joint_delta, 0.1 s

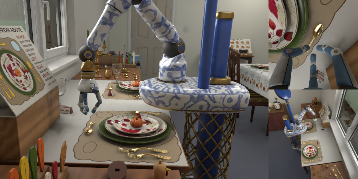R joints -33 40 -9 108 11 32 19, 460 200 89, 0 1 -100, 100 -3 0, 24, tips 0 -20 146, 17 10 146, -17 10 147. Torso joints 560. Base. Camera 266 1224 457, -1 -97 -25, -100 0 2

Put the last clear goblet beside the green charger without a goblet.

R499501499498499503501501t500500500i500501500m499500500 B500500500
